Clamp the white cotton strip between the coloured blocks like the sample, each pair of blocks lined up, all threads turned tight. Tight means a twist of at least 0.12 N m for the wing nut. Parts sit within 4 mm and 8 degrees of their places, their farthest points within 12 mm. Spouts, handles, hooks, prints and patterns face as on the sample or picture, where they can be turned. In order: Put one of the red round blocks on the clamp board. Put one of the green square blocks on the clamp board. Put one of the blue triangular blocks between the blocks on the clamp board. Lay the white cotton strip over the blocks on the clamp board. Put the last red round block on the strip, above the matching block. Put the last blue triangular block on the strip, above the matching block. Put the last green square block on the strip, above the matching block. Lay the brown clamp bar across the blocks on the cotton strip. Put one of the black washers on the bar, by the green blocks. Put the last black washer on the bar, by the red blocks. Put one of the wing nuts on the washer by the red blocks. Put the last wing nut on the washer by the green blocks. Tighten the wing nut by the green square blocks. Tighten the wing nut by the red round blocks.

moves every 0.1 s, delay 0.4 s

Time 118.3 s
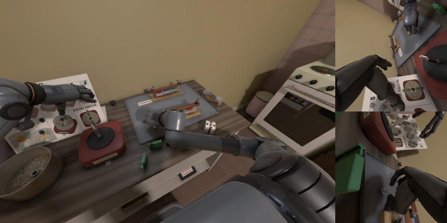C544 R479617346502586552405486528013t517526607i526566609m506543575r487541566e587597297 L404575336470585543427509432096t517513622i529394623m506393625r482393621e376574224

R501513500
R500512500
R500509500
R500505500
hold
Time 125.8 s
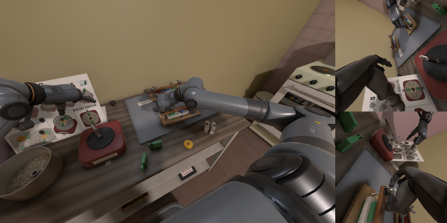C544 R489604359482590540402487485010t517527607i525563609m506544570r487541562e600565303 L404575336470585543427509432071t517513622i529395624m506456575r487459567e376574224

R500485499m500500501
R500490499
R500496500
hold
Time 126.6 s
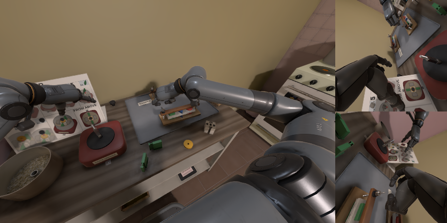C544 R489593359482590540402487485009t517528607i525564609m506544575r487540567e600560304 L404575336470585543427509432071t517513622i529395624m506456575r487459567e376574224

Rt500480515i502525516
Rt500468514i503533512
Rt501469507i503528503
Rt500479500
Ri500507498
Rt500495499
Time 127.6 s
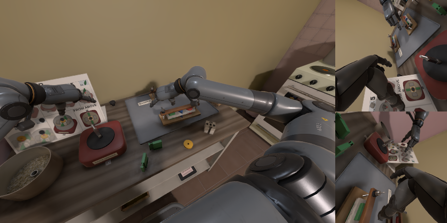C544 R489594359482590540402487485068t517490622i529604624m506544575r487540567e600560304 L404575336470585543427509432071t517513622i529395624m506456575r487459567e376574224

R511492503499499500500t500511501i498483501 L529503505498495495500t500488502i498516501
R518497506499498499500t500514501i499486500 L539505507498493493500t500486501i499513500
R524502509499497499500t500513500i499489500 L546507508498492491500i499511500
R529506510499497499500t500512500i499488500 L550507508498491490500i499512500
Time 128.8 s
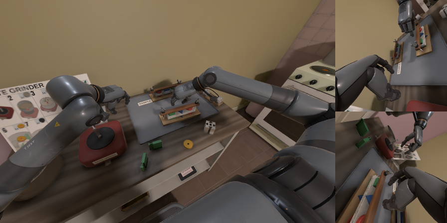C544 R511598367482591537403490477025t517517624i526574625m506544575r487540567e606556296 L447582343486594532452522415031t517487624i526424625m506456575r487459567e388584246

L543513506502492492500r500500501
R500507500 L535515506502494493500
Ri500503501 L521516505501496495500
Rt502498501 L509514502m500500499
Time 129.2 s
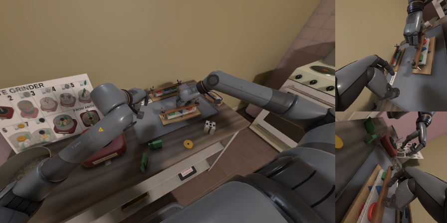C544 R517604369482591537403491476018t516521623i526569624m506544575r487540567e607559294 L469587347497595531468528409025t517484624i526429624m506456575r487460566e401590257

Rt502497501i500504501 L502508501
hold
Rt503497501
Rt503496501i501505500
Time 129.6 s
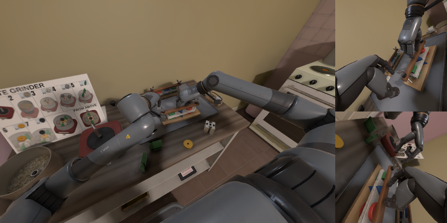C544 R517604369482591538403491476018t516522623i526570625m506544575r487540567e607559294 L482593349503595533479532408024t517482624i526426625m506456575r487460567e412595261

hold
Rt503495501i500505500
Ri500503501 L500501502
Rt504495501 L500501503
Rt504495501
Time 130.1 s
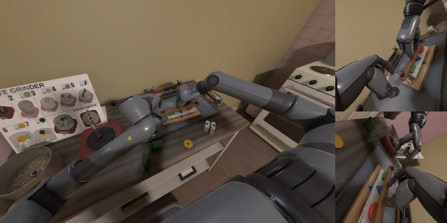C544 R517604369482591538403491476018t516523623i526571625m506544575r487540567e607559294 L482594349503594533479533408024t517482624i526426625m506456575r487460567e412596260

Rt504495501i500501500
Rt504494501
Rt505494501
Ri500501500 L501504501
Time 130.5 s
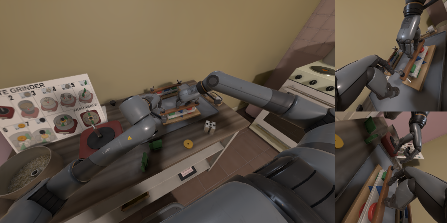C544 R517604369482591538403491476020t516522623i526574625m506544575r487540567e607559294 L482594350503594533479533408024t517482624i526426625m506456575r487460567e412596260

R501508501 L501508501
Ri500499500 L500512501
L500513501
Rt505494501 L500510501
Ri500499500 L501506501
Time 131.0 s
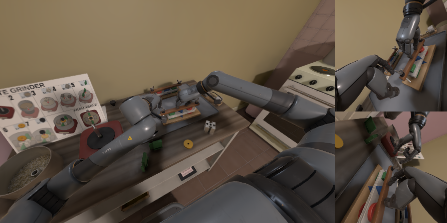C544 R517604369482591538403492475021t516521624i526574625m506544575r487540567e607559294 L483595350503594533479533408024t517482624i526426625m506456575r487460567e412596260

Ri500499500 L500504506
Ri500498500 L500502515
L503501520
Rt506495500 L511501518
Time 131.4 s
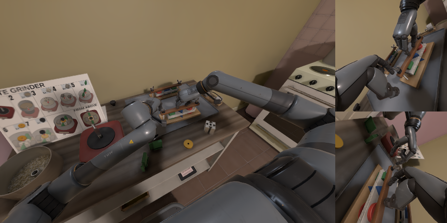C544 R517604369483591538403492475021t516521624i526573625m506544575r487540567e608559294 L482599349503594533479533408024t517482624i526426625m506456575r487460567e412598258

L517501510i500499500
L520501500
Rt506497501 L517500492i500498500e505500503
L511500485
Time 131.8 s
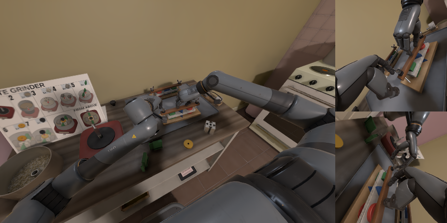C544 R517603369483591538403492476022t516519624i526572625m506544575r487540567e608559294 L483600355503594533479532408024t517482624i526427625m506456575r487460567e414597261

Rt506498501 L502501482
L492501484
L485501490i500502500
L481501499
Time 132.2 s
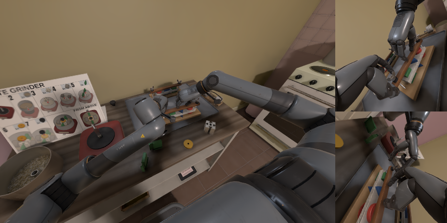C544 R517603369482591538403492475022t517519623i526572625m506544575r487540567e607559294 L491600354503594533479533408025t517482624i526425625m506456575r487460567e418596264

L482501508i500503500
Rt505498501 L487501516
L496501520
Ri500501500 L506501520
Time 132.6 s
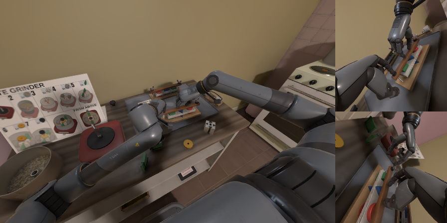C544 R517603369483591538403492475022t517520623i526572625m506544575r487540567e607559294 L487600348503594533478533408025t517482624i526424625m506456575r487460567e415599259

L514501515
Rt505499501 L519501507i500498500
L519501497i500497500
L515501488
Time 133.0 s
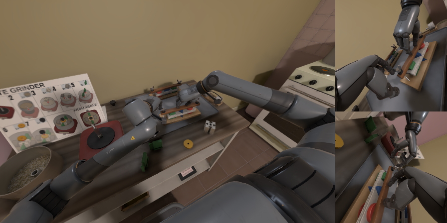C544 R517603369483591538403492476022t517519624i526571625m506544575r487540567e607559295 L483600354503594533478532408023t517482624i526428625m506456575r487460567e413597260

Rt505499501 L508501483i500499500
L498501482e491504491
L488501487
Rt505499500 L482502494i500502500
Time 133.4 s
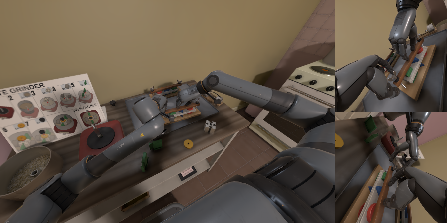C544 R517603369483591538403492476022t517520624i526572625m506544575r487540567e607559294 L490600355503594533479532408025t517482624i526425625m506456575r487460567e418597263

L481501503i500503500
L483501512
L490501518
L500501521
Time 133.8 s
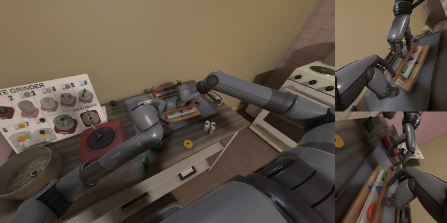C544 R517603369483591538403492476021t517521624i526572625m506544575r487540567e607559295 L488600348503594533478533408025t517482624i526424625m506456575r487460567e415599260

L510501518
L517501512i500498500
L519501503
L518501493
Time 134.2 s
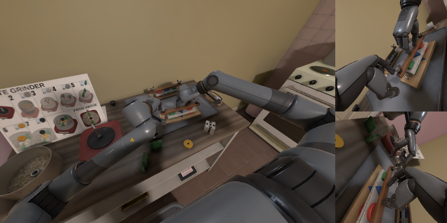C544 R517604369483591538403492476021t517520624i526572625m506544575r487540567e607559295 L482600353503594533479533408023t517482624i526428625m506456575r487460567e412598259

L512501486i500499500
L504501482
L494501483
L486501488e485503489
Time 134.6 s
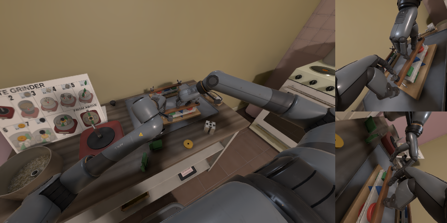C544 R517604369483591538403492476021t517520624i526572625m506544575r487540567e607559294 L489600356503595533479532408024t517482624i526426625m506456575r487460567e417596263

L481501497e484499492
L481501507i500502499
L486501515
L494502520
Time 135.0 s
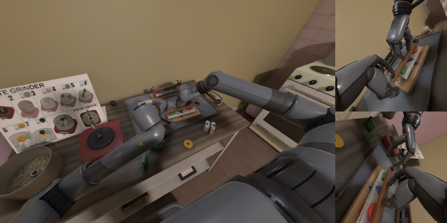C544 R517604369483591538403492476021t517521624i526573625m506544575r487540567e607559294 L489600348503594533479533408025t517482624i526424625m506456575r487460567e417599260

L504502520
L513501517i500499501
L515501511i500498501
Rt504499500 L512500504
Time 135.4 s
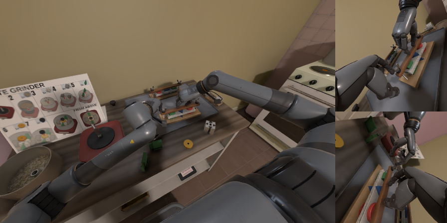C544 R517603369483591538403492476021t517520624i526573625m506544575r487540567e607559295 L482600351503594533478533408023t517482624i526427624m506456575r487460567e412598259

Ri500499500 L507501501
L503501501i500498501
Li500499500
hold
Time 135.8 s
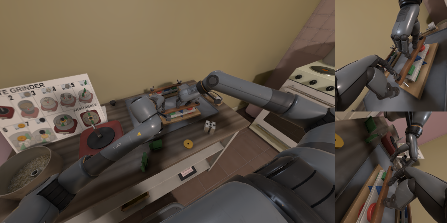C544 R517603369483591538403492476021t517520624i526573625m506544575r487540567e607559294 L487600357503595533479532408024t517482624i526427625m506456575r487460567e416596263

Rt504500501
hold
L501501501
L504501500
L506501500i500501500
L507500498
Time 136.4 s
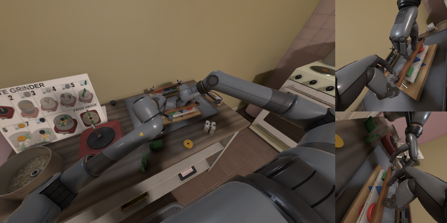C544 R517603369483591538403492476021t517520623i526572625m506544575r487540567e607559294 L488600357503594533479533408025t517482624i526425625m506456575r487460567e418596264

L506500497
L503501498
L501501500i500501500
hold
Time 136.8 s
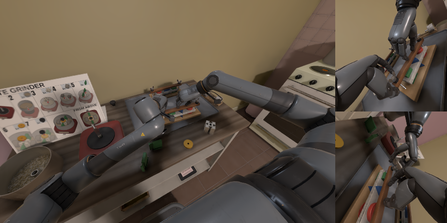C544 R517603369483591538403492476021t517520624i526572625m506544575r487540567e607559294 L490601356503594533479532408025t517482624i526425625m506456575r487460567e418596264

hold
L501501498
L503501496i500502500
L502501495
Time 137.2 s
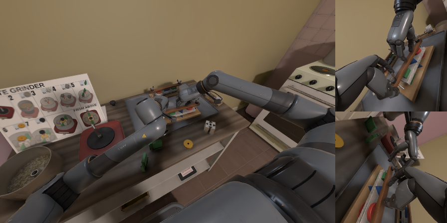C544 R517603369483591538403492476021t517521624i526572625m506544575r487540567e607559294 L491600355503594533479533408025t517482624i526425625m506456575r487460567e419597264

L501501494
Ri500500499
hold
Ri500501500
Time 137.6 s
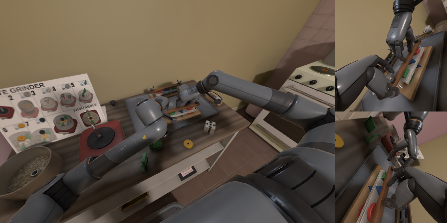C544 R517603369483591538403492476021t517521624i526572625m506544575r487540567e607559294 L492600354503594533479533408024t517482624i526425625m506456575r487460567e419597264

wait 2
L500501498i500502499
L499501495
L497501494i500503499
L496500495
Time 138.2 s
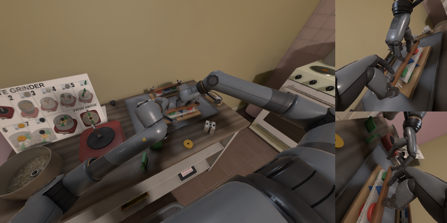C544 R517603369483591538403492476021t517521624i526573625m506544575r487540567e607559294 L492600352503594533479533408024t517482624i526425625m506456575r487460567e419598263

L497500497
Rt504496500 Li500506500
hold
Rt504494500
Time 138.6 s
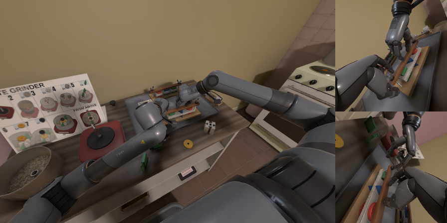C544 R517603369483591538403492476019t517522623i526573625m506544575r487540567e607559294 L491601350503594533478533408025t517482624i526424625m506456575r487460567e418598262

Rt504494501i500499500 L499501501t500497500i500503499
L501501503t500491500i500501500
Rt501500501i500497500 L504500504t500496499i500506499r500500499
Rt500506500i499492499m500500497r500500497 L503494504500501500500t501486497i499518497m500500498r500500498
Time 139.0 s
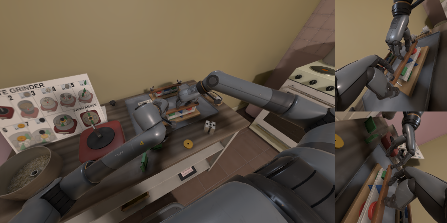C544 R517603369483591538403492476019t517523623i526573625m506544575r487540567e607559294 L491600349503594533478533408025t517482624i526424625m506456575r487460567e417599261

Rt501511498i499488497 L501489503499503500500t502473491i497532490m500500497r500500497
Rt501508499i500491498m500500497r500500497 L500490503499507502500t504465485i497537483m500500497r500500497e493489507
Rt501502500i500497499m500500497r500500497 L498493504499511504500t503472487i497530484m500500497r500500497
Rt500496501i500502501m500500497r500500497 L498495505499515505500t503482492i498519490m500500497r500500497
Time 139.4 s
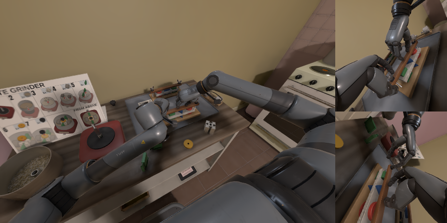C544 R517603369482591538403492476019t517522623i526571625m506544575r487540567e607559294 L492600350503594533478532408017t517476623i526427625m506456575r487460567e418598262

Rt500495501i500504501m500500497r500500497 L500497505499517505500t503490497i499512495m500500497r500500497
Rt500494501i500505501m500500497r500501498 L499498506499517505500t500518506i501486506m500500505r500500504
Rt500493502m500500499r500501500 L499498505500517505500t500518505i501486505
Ri500506502m500500501r500500502 L499499505500517506500
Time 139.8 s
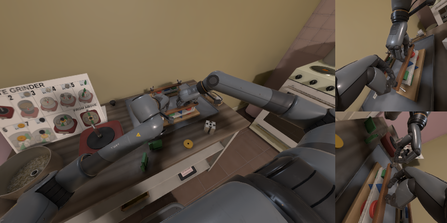C544 R517604369482591538403491476007t517530622i525564623m506544571r487540562e607559294 L492596351503595531465530411000t516455617i524449619m506456571r487460563e416594264

Rt500493502m500500503r500500503 L499499505500517506500r500500502
Rm500500503 L499499505501517505500t500501500i500499500
Rt500493501r500500502 L499500505501517505500
Rm500500502 L499500505502517505500i500501500
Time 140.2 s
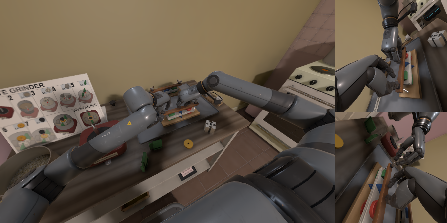C544 R517604369482591538403491476008t517530622i525565623m506544568r487541560e607559294 L492595353503595530441526424006t516469623i525437625m506456574r487460566e411588266

L499500505502517505500t501500501
Ri501505501r500500501 L499501505502517505500t501499501i500501500
Rt501495501m500500501 L500501505503517504500
L499501505503517504500
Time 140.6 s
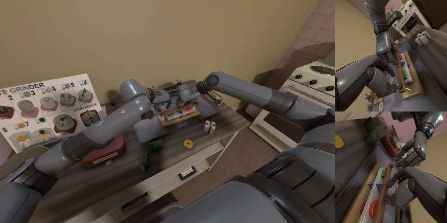C544 R517604369482591538403491476011t516527622i525566624m506544571r487541563e607559294 L491594354502595531421521442010t516472623i525435625m506456575r487460567e408582269

L498502505503517504500
L499503504503516504500
L500505503503513503500
Rr500499501 L500509503502508502500
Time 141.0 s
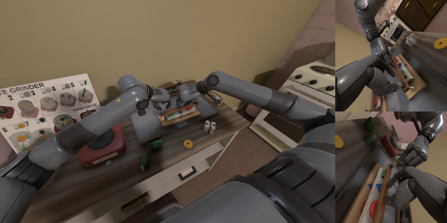C544 R517604369482591538403491476012t516527622i525566624m506544573r487541564e607559294 L491594356504594535407516466009t517471624i525436625m506456575r487460567e407577271

L500512502500504501500
L500512501499507500500
L500510502499512500500t502500500
L501504502499514500500
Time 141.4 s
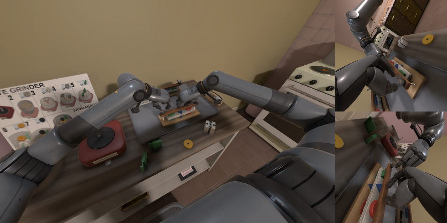C544 R517604369482591538403491476012t516527622i525566624m506544573r487541565e607559294 L491595357506592539402512487009t517471624i525436625m506456575r487460567e408574273

L502502501499515499500t503496499
L501501501499515499500
L501502501499515500500t502495499
L502501501500515500500t502494499
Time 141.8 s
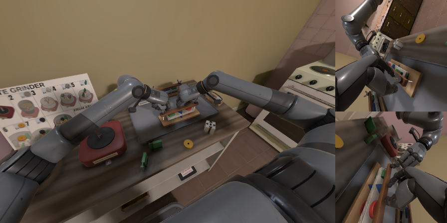C544 R517604369482591538403491476013t516525623i525567624m506544573r487540566e608559294 L490598358511592538401511500012t516474624i525436625m506456575r487460567e409574273

L502501501500514500500e510492507
L502501501499508500500t501493499i500501500
L502501500499503500500
Lt500493499i500502499
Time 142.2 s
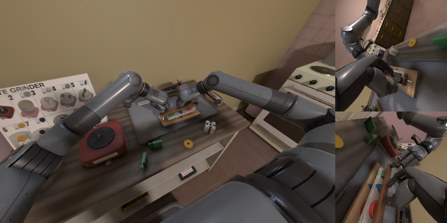C544 R517604369482591538403491476013t516525623i525567624m506544573r487540566e608559294 L490598358519592534403511523012t517474624i525436625m506456575r487460567e413572276

Lt500493499
L501502500499501500500
L501501500499506500500t501493499
L501501500500510500500
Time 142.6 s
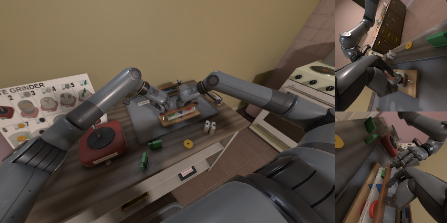C544 R517604369482591538403491476014t516525623i525567624m506544573r487540566e607559294 L491598358522592532406511533011t517473624i525435625m506456575r487460567e416570278

L500501500500507500500t502495499
Lt502497499i500502500
L499501500
Lt502499500
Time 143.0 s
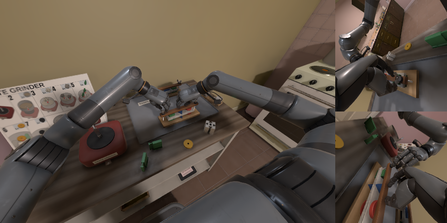C544 R517604369482591538403491476014t516526623i525568624m506544573r487540566e607559294 L491598358525592531408512539007t516469624i525436625m506456575r487460567e417569279

Rm500500501 Lt501502500i500500499
Rt501495501i500504501 Lt501509500i500493500
Rt501493501i501505501m500500501r500500501 L499501500499500500500t501511500i501491500
Ri501506501m500500501 Lt501511500i501491500
Rt501492501m500500501 Li500496500
Rt501491501i500507501 Lt499502500i500499500
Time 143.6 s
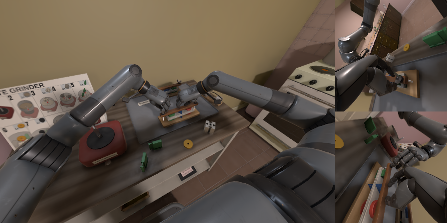C544 R517604369482591538403491476013t516526623i525568624m506544573r487540566e607559294 L491598358526592530410512542006t517469623i525436625m506456575r487460567e418569280

Rt502490501i501507501 Lt499499500i500501500
Rt502490501i501507501 Li500502500
Rt502489501i501507501
Rt502489502
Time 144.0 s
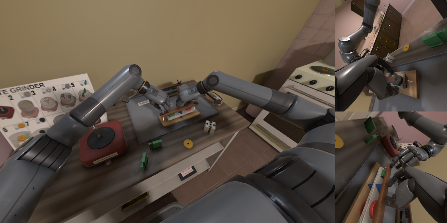C544 R517604369482591538403491476015t516525623i526570624m506544574r487540566e607559294 L491598357526592529410512542023t518480623i526426625m506456575r487460567e419569280

Rt502489502 L501501501
hold
R502507501t503491501i500499500
R503501501498501500500t504492501i500497500
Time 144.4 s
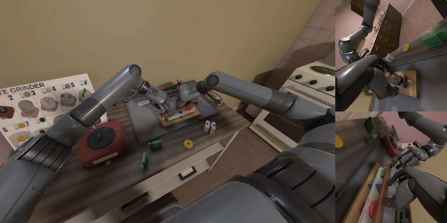C544 R517604369482591538403491476020t516522623i526574625m506544575r487540566e607559294 L491598357526592529410512542021t517480623i526428625m506456575r487460567e419569280

R504494502497503501500t504499500 L501500502
R506489503496508502500t502513498i499490498m500500498r500500498 L501494502500499500500
R508486504495512503500t501526495i499481495m500500497r500500497e505484494 L501488501500497500500
R510487503495514503500t501531492i498474492m500500497r500500497e506483492 L504489500501493501500
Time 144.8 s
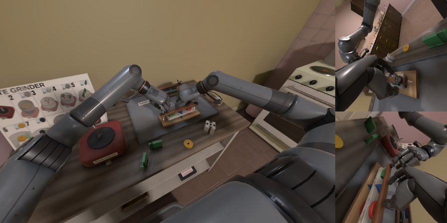C544 R517603369483591538403492476027t515517624i526578625m506544575r487540566e608559294 L491598357526592529410512542021t517480623i526428625m506456575r487460567e419569280

R512489504494516503500t499492501i501508502m500500502r500500502e505488491 L508493502501488501500
R513491505494516504500e505490489 L511496504500485500500
R514493506495516505500e505492489 L513500504500483500500
R514493506495517505500t499492501e505496489 L513500504501482500500
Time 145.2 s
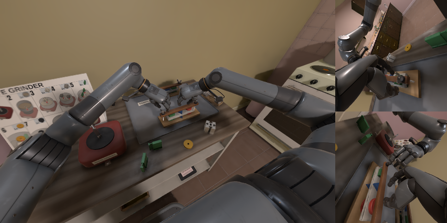C544 R519599369485593534402488487012t518526623i525566623m506544573r487540565e608554292 L491595357525592529409512540021t517480623i526428625m506456575r487460567e418567279

R513493505495517504500 L513501504501483501500
R513494504495516505500 L513502504501483501500
R514495504496516506500 L513503504502483500500
R514496505496517506500 L513503504502483500500
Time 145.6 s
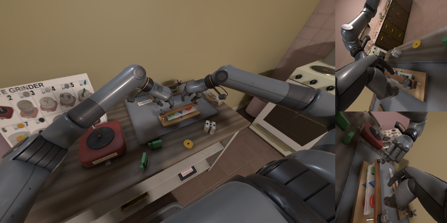C544 R525595371487595530402482512021t517521623i526573625m506544575r487540566e611550287 L496593359518592534403511520021t517480623i526428625m506456575r487460567e416568278

R514497505497517505500 L513503504501482500500
R514498505497516506500 L514504504501482500500
R514499504498516506500e504503488 L513506504501483501500
R512502504498515506500 L513507504501483501500
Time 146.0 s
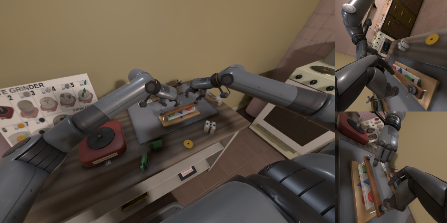C544 R531593374486596526410477538024t517518624i526574625m506544575r487540567e613551282 L501594361507592539401510494021t517480623i526428625m506456575r487460567e416568278

R510505503499512505500 L513507505501483500500
R506508502500508503500 L512509504501484500500
R502511501 L510511503501487501500
R500508500 L505512502500492501500e510503501
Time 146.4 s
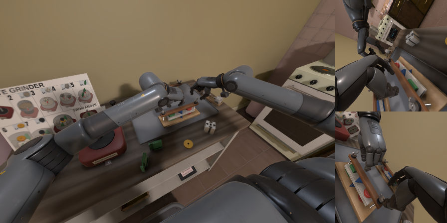C544 R537591376484595525425471560024t517518624i526574625m506544575r487540567e615553277 L507596363496591540406510468021t517480623i526428625m506456575r487460567e420570279

R500503500500500500500 L502512500500497500500e502502499
L499508500
hold
Lt502500501
